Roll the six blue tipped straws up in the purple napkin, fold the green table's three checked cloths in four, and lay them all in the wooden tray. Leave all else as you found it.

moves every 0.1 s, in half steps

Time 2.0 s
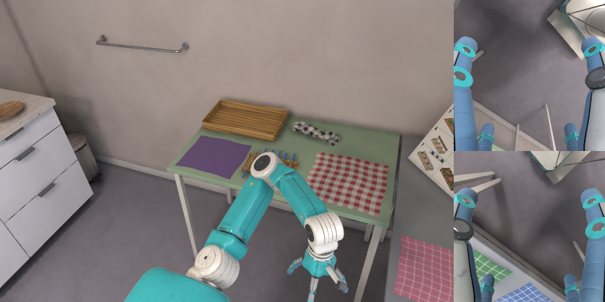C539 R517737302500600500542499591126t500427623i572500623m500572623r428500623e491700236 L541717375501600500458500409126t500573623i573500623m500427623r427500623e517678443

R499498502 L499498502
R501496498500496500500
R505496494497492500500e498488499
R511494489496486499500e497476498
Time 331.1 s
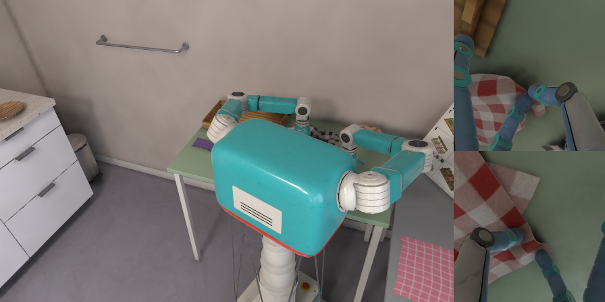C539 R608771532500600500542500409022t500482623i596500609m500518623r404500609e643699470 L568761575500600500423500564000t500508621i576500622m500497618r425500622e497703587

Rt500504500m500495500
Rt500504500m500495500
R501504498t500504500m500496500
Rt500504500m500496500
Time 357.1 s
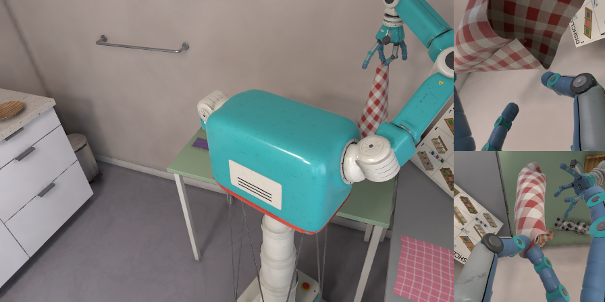C539 R621635521500600500474500597000t500492621i575500622m500503619r425500622e639614458 L600712537592462488532588465039t500526624i596500608m500474623r409500613e483736518

L497502478473510492500e508500471
L497502478475510490500e507500475
L496502479476510492500e506500476
L496502482478510493500
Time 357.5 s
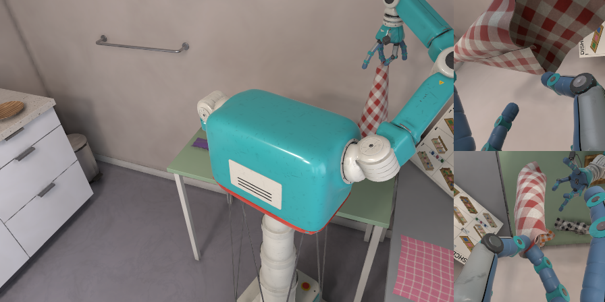C539 R621635521500600500474500597000t500492621i575500622m500503619r425500622e639614458 L599713532588454489533578447039t500526624i596500608m500474623r409500613e485736512

L495500486485508493500
L497500490489506494500
L498498493494504498500
hold
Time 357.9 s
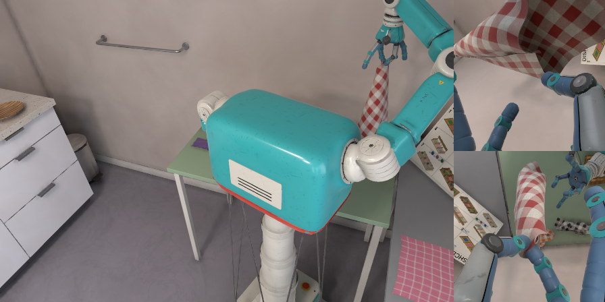C539 R622635521500600500474500597000t500492621i575500622m500503619r425500622e639614458 L599714531587451489533573440039t500526624i596500608m500474623r409500613e486736509

hold
hold
L504496498
L510494497
L515492497
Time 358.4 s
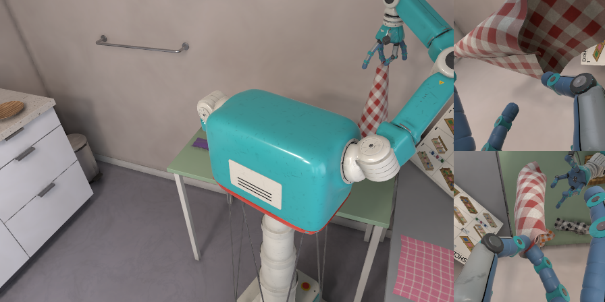C539 R621635521500600500474500597000t500492621i575500622m500503619r425500622e639614458 L600713531587451489533573440039t500526624i596500608m500474623r409500613e486736509

L521490496
L525488494
L528486494
L526486495
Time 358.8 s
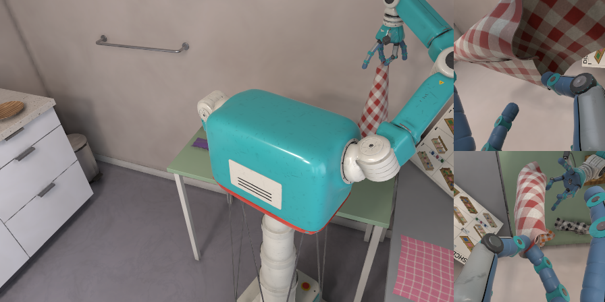C539 R622635521500600500474500597000t500492621i575500622m500503619r425500622e639614458 L604712530587451489533573440039t500526624i596500608m500474623r409500613e491735509

L526486495
L526488495
L528488494
L526486495
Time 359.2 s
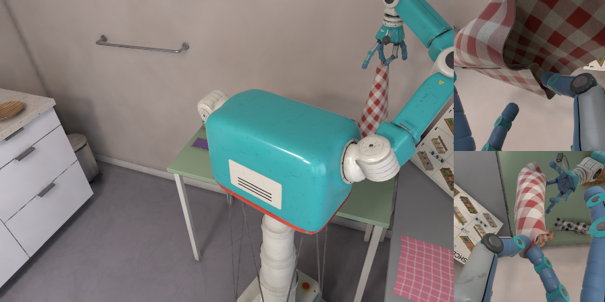C539 R621635521500600500474500597000t500492621i575500622m500503619r425500622e639614458 L611709529587451489533573440039t500526624i596500608m500474623r409500613e497734510

L524482496e518494516
L521482496e514496521
L518484496e512496517
L515488497e510496513
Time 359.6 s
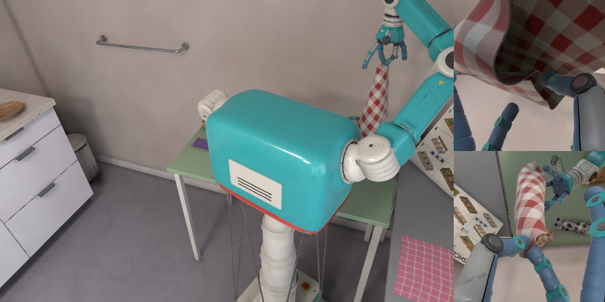C539 R621635521500600500474500597000t500492621i575500622m500503619r425500622e639614458 L616706528587451489533573440039t500526624i596500608m500474623r409500613e501733513

L510490497e507496511
L503494500e502500507
hold
hold
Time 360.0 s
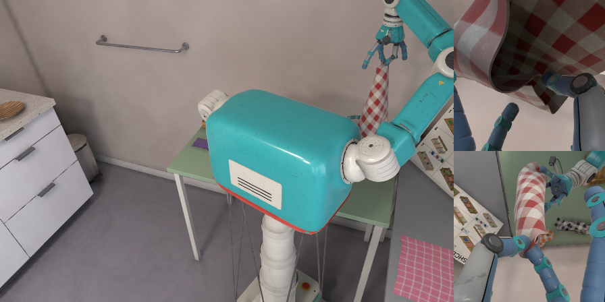C539 R622635521500600500474500597000t500492621i575500622m500503619r425500622e639614458 L618705528587451489533573440039t500526624i596500608m500474623r409500613e501732515

hold
L500500503
L502502507
L504498508
L505494506
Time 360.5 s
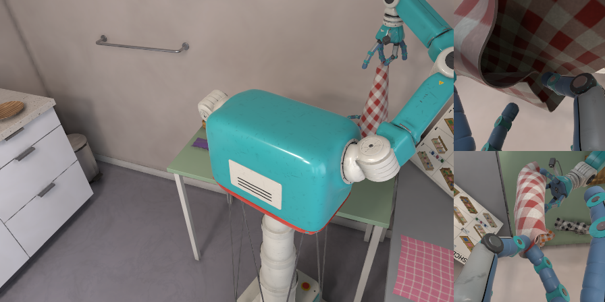C539 R622635521500600500474500597000t500492621i575500622m500503619r425500622e639614458 L618705529587451489533573440039t500526624i596500608m500474623r409500613e502732515

L506492505
L505490504
hold
hold
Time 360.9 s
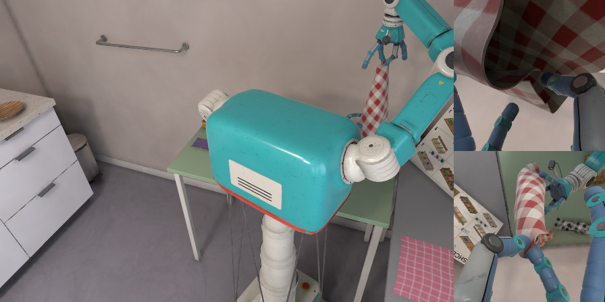C539 R622635521500600500474500597000t500492621i575500622m500503619r425500622e639614458 L620704530587451489533573440039t500526624i596500608m500474623r409500613e504732516

hold
Lt500494500m500505500r495500495
hold
Lt500494500m500505500
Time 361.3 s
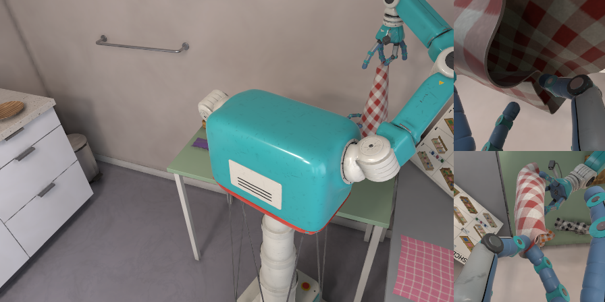C539 R622635521500600500474500597000t500492621i575500622m500503619r425500622e639614458 L620704530587451489533573440032t500522624i596500608m500477623r408500613e503732516

Lt500494500m500505500
Lt500494500m500505500
Lt500494500m500505500
Lt500494500m500505500
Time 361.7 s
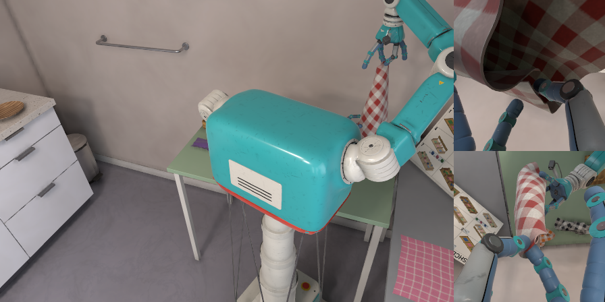C539 R622635521500600500474500597000t500492621i575500622m500503619r425500622e639614458 L619704530587451489533573440019t500515624i596500608m500482623r408500612e503732516

Lt500494500m500505500
Lt500494500m500505500
Lt500494500m500506500
Lt500494499m500506499
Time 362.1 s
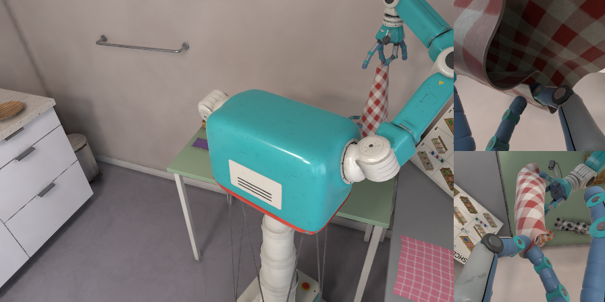C539 R622635521500600500474500597000t500492621i575500622m500503619r425500622e639614458 L619704530587451489533573440006t500507624i596500608m500488624r408500612e503732516

Lt500494499m500506499
Lt500494500m500506500
Lt500495500
Lt500495499m500508500
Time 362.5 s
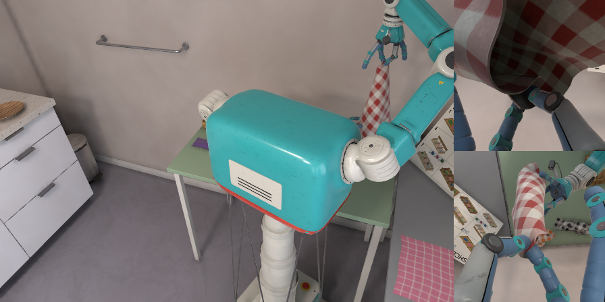C539 R622635521500600500474500597000t500492621i575500622m500503619r425500622e639614458 L619704530587451489533573440000t500503625i596500608m500490625r408500612e503732516

Lm500511500
Lt500482489i498500502m500524485r497500497
Lt500471477i495500504m500539463r499500499
Lt500464465i495500504m500545442r502500502
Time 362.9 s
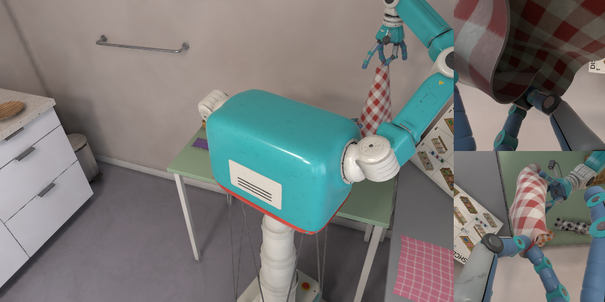C539 R621635521500600500474500597000t500492621i575500622m500503619r425500622e639614458 L619704530586451489534573440000t500502625i595500609m500493627r408500612e504732516

Lt500466467i495500504m500544446r504500503
Lt500468469i495500504r504500503
Li495500504m500544448r504500503
Li494500504r504500502
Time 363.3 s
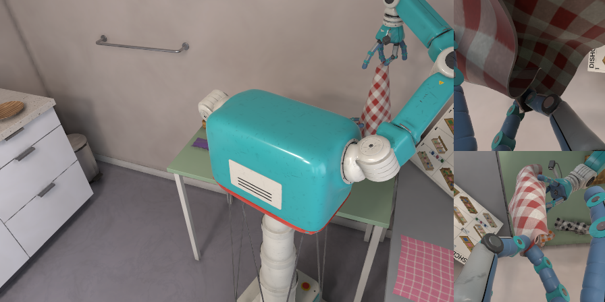C539 R622635521500600500474500597000t500492621i575500622m500503619r425500622e639614458 L620704530587451489533573440000t500498623i588500615m500492626r413500616e504732516

Li494500504m500545447r502500501
Li494500504r502500501
Li495500503r504500503
Lr505500503
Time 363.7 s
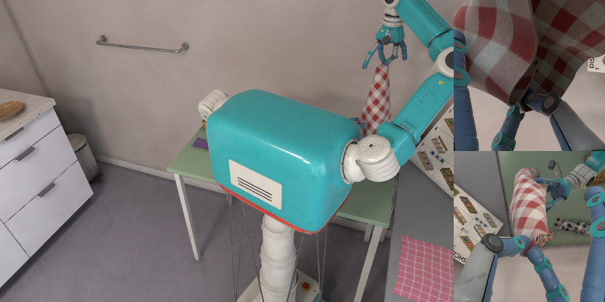C539 R622635521500600500474500597000t500492621i575500622m500503619r425500622e639614458 L620704530587451489533573440000t500498623i582500619m500492626r416500618e503732516

Lr503500501
Li498500501r499500499
Lr501500500
Lr503500502
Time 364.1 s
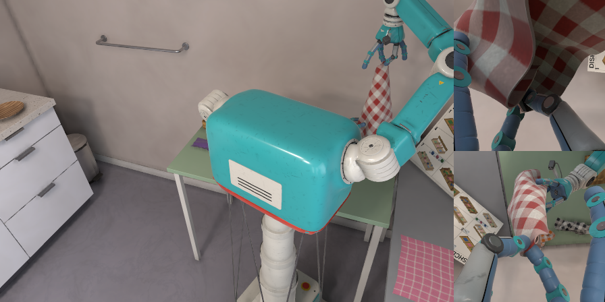C539 R622635521500600500474500597000t500492621i575500622m500503619r425500622e639614458 L619704530587451489533573440000t500498623i579500620m500492626r419500619e503732516

Lr504500502
Li499500500
Lr501500500
Li499500500r501500500
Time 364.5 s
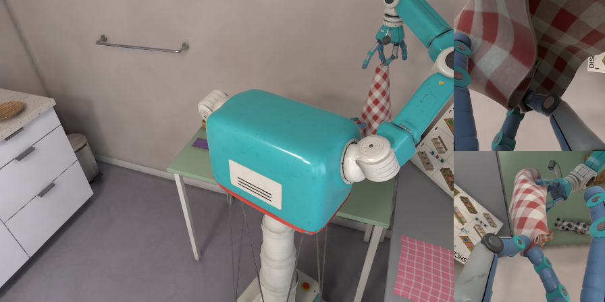C539 R621635521500600500474500597000t500492621i575500622m500503619r425500622e639614458 L619704530587451489533573440000t500498623i578500621m500492626r423500621e503732516

Li497500501r502500500
hold
hold
hold
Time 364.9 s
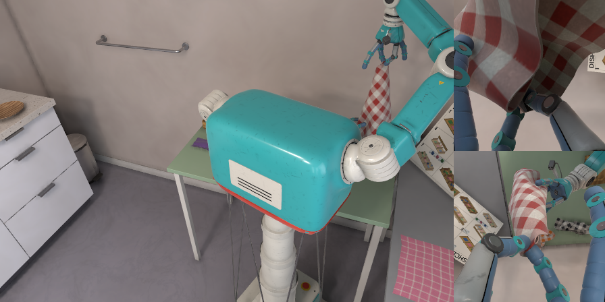C539 R622635521500600500474500597000t500492621i575500622m500503619r425500622e639614458 L619704530587451489533573440000t500498623i575500622m500492626r425500622e503732516

hold
hold
hold
hold
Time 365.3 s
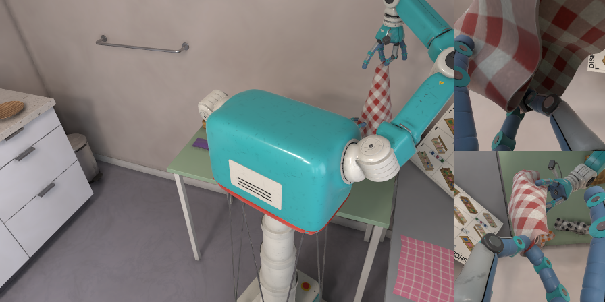C539 R622635521500600500474500597000t500492621i575500622m500503619r425500622e639614458 L619704530587451489533573440000t500498623i575500622m500492626r425500621e503732516

hold
hold
hold
hold
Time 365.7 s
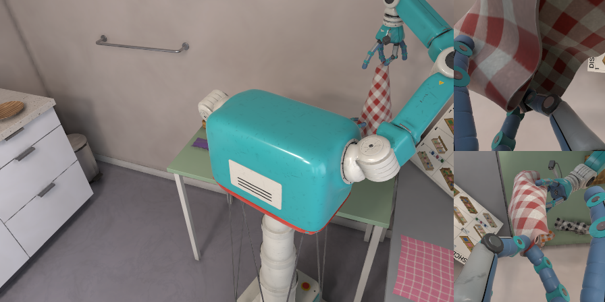C539 R622635521500600500474500597000t500492621i575500622m500503619r425500622e639614458 L619704530587451489533573440000t500498623i575500622m500492626r425500621e503732516

hold
hold
hold
hold
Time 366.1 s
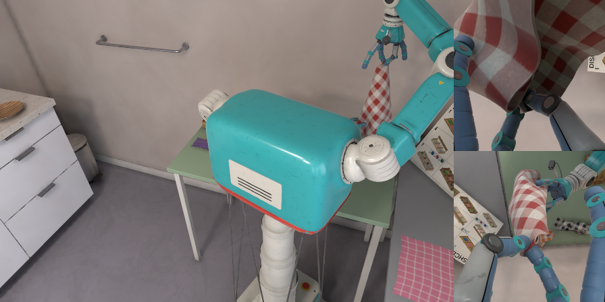C539 R622635521500600500474500597000t500492621i575500622m500503619r425500622e639614458 L619704530587451489533573440000t500498623i575500622m500492626r425500621e503732516

hold
hold
hold
hold
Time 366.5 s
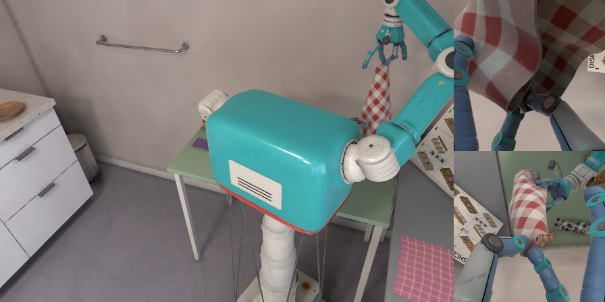C539 R622635521500600500474500597000t500492621i575500622m500503619r425500622e639614458 L619704530587451489533573440000t500498623i575500622m500492626r425500621e503732516

hold
hold
hold
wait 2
R498500499498496499500 L496496499498500503500
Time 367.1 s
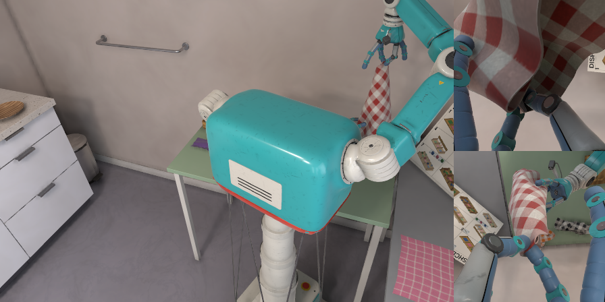C539 R622635521500600500474500597000t500492621i575500622m500503619r425500622e639614458 L619704530587451489533573440000t500498623i575500622m500492626r425500621e503732516

R501506498501490498500e502496494 L492492501497500508500
R502512497501482498500e507492485 L488490503495500509500
R505512494501478498500e508492483 L486488505494502511500
R505516494502474497500e508494481 L484486505493502515500
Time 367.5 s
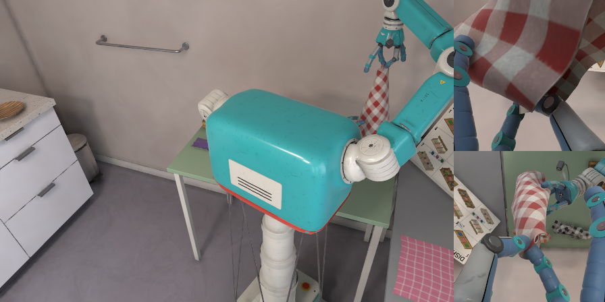C539 R622637520501600500464500593000t500492621i575500622m500503619r425500622e640613456 L618703531589456490529573438000t500498623i575500622m500492626r425500621e499732521

R505520496502472497500e508494481 L481486505492502517500
R505520496503470500500e509496482 L479486507492502517500
R505520494503470500500e512502484 L481486505492502517500
R508520493502470497500 L481488505491500518500
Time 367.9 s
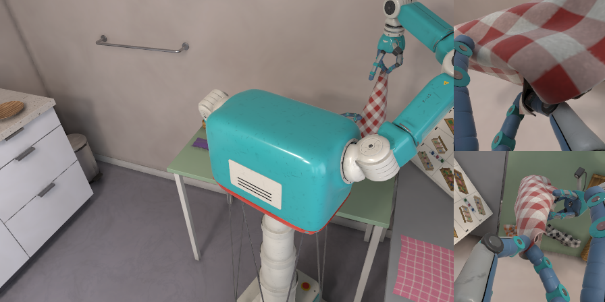C539 R624642520502600503443499582000t500492621i575500622m500503619r425500622e642612452 L614701533595469491518572433000t500498622i575500622m500492626r425500621e492730536

R506520495502470497500 L479486507489500517500
R505520496502472497500 L479486507491502515500
R506520495502472497500 L481486505492502517500e487448589
R506520495501470498500 L481486505492502517500e490436591
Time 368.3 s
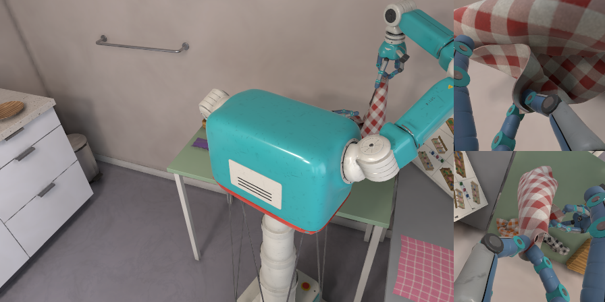C539 R625647519504600505428499569000t500492621i575500622m500503619r425500622e645616450 L610699534598479492509569429000t500498622i575500622m500492626r425500621e488721555

R506520495503470500500 L481486505492502517500t500470470e495432582
R506520495502470497500 L481486505491502518500e498430572
R505520494502470497500 L482486504491502518500e498428564
R504518495502470497500 L480486502492502517500e502428557
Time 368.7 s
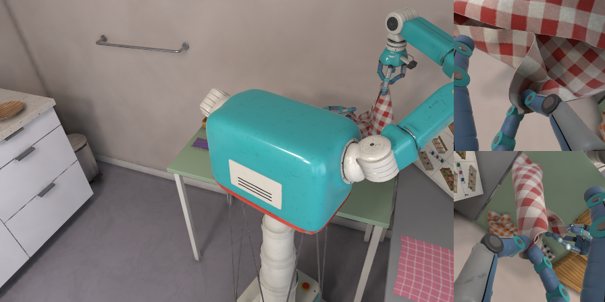C539 R627653518504600508412500548000t500492621i575500622m500503619r425500622e648619448 L606696536599494492498565424000t500498622i575500622m500492626r425500621e487706571

R505518496501472496500 L480488502492502517500e501426551
R508518496500470497500 L481488505491500518500e502424547
R508518496500470497500 L482486504491500518500e504422541
R505518496501470496500 L482486501492502517500e508410539
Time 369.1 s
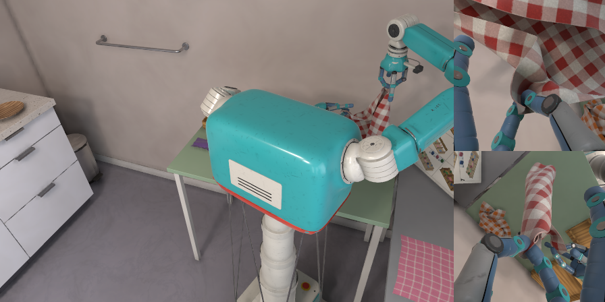C539 R629657518505599509404502527000t500492621i575500622m500503619r425500622e650622447 L602694537599507492489559420000t500497622i575500622m500492626r425500621e488689582

R505518496501470496500 L482486501492502517500e512388540
R505518496501470496500 L482488504492502517500e520370533
R505518496500472497500 L482486504491502518500t500471471e522368520
R506518495500472497500 L482486504491500518500e520372510
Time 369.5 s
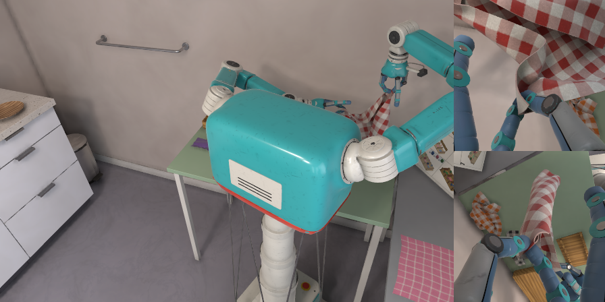C539 R630661517506599510400505508000t500492621i575500622m500503619r425500622e652625445 L598693538598517490482553417000t500497622i575500622m500491626r425500621e492663588

R505518496501470496500 L481486505491500518500e518372499
R505518496501470496500 L481486505491502518500e517382488
R505516496501470496500 L482486504492502517500e513394483
R505518496501470496500 L483488502492500517500e512406479
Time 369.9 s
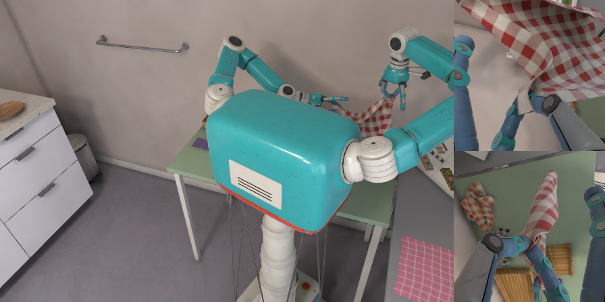C539 R632666517506599512402508483000t500492621i575500622m500503619r425500622e654628444 L594690540594531487474544414000t500497622i575500622m500491626r425500621e495637587

R505518496500470497500 L483486502491502518500e507416475
R505516496500470497500 L484488501491502518500e505424474
R505516496499472494500 L486490502492500517500e505436474
R505518496499472494500 L486490502492500517500e500440474
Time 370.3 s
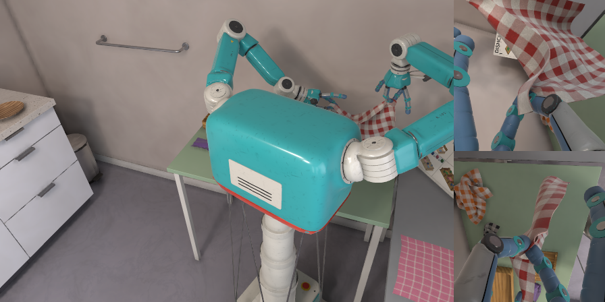C539 R633670517506599513408511463000t500492621i575500622m500503619r425500622e655631443 L591689540590541484468536412000t500497621i575500622m500491626r425500621e496621581

R504518498501470496500 L486488502491502518500e497448475
R504516498501470496500 L486488502491502518500e496454476
R502516497498470496500 L486490502491502518500e496460476
R502516497498472496500 L487490500492500517500e496464479
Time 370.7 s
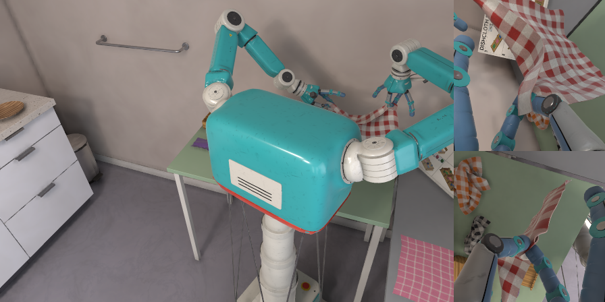C539 R635675516507599514420514442000t500492621i575500622m500503619r425500622e656634442 L587687541583552479463524410000t500496621i575500622m500491626r425500621e494611576

R504518498499472494500 L487490500492500517500e495468481
R504516498499470494500 L486490502491502518500e493472482
R504516498499470494500 L486490502491502518500
R504516498501470496500 L486490502492502517500t500472472
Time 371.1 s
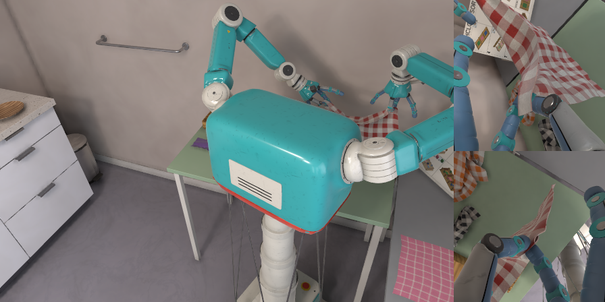C539 R636679516508599515436516425000t500492621i575500622m500503619r425500622e657636441 L584686542575562475459513410000t500496621i575500622m500491626r425500621e493605572

R502518497500470497500 L486490502492500517500
R502516497500474497500e504520498 L489492501492500517500
R504514498499478494500 L490492500493502515500
R503510500500482497500 L492492501494502511500
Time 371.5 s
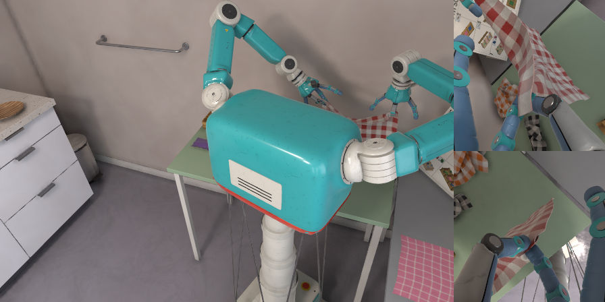C539 R637684516507598516452518414000t500492621i575500622m500503619r425500622e658640440 L582685542566569471458503409000t500496621i575500622m500491626r425500621e491602570

R501506498500486497500 L492494501497500508500e494502505
Le496504505
R498498499500498500500
hold
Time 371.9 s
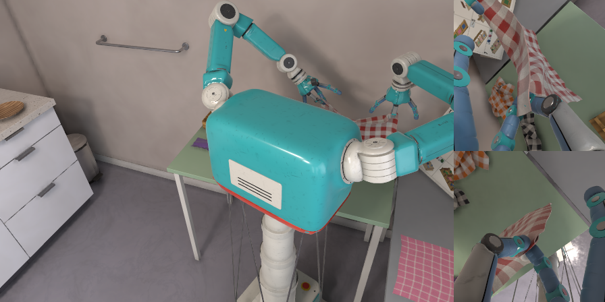C539 R637685516508598516458518411000t500492621i575500622m500503619r425500622e658641440 L581685543564571470458500409000t500496621i575500622m500491626r425500621e490603571

Lt500473473
hold
hold
hold
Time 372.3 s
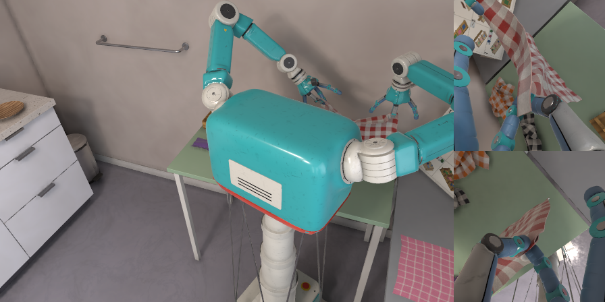C539 R637685516507598516458518411000t500492621i575500622m500503619r425500622e658641440 L581684543564571470458500409000t500495620i575500622m500491626r425500621e490602571

hold
hold
hold
hold
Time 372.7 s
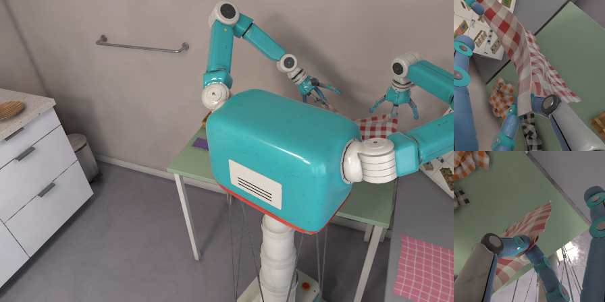C539 R637685516507598516458518411000t500492621i575500622m500503619r425500622e658641440 L581684543564571470458500409000t500495620i575500622m500491626r425500621e490602571

R498498496
R496500489 L495500491
R493502482 L489504484502500501500
R489506471 L485508473504500501500
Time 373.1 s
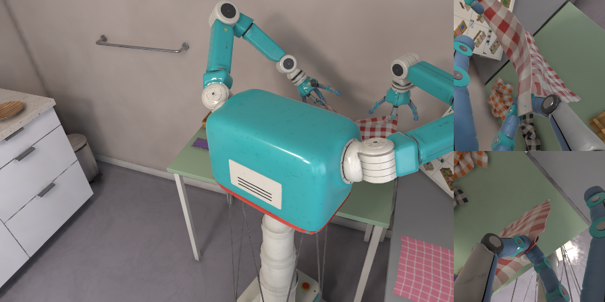C539 R637685514507598516458518411000t500492621i575500622m500503619r425500622e659641438 L580685541564571471458501409000t500495620i575500622m500491626r425500621e491601570

R487508462497500500500 L481510463
R484510455 L477512457504500501500
R484512452 L476514456506500502500e536464457
R482514451499498502500 L474516455507500501500e543460447
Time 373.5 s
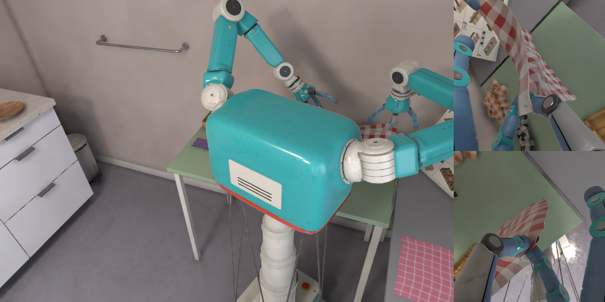C539 R633688505507599515458517411000t500492621i575500622m500503619r425500622e660642432 L575688533563573473457504410000t500495620i575500622m500491626r425500621e496595563

R482514451496498502500 L474514452506500499500e546466444
R482512451 L474516455504500501500e544472446
R483514457 L475518460506500502500e546480450
R489524469499500502500 L484524472506498502500
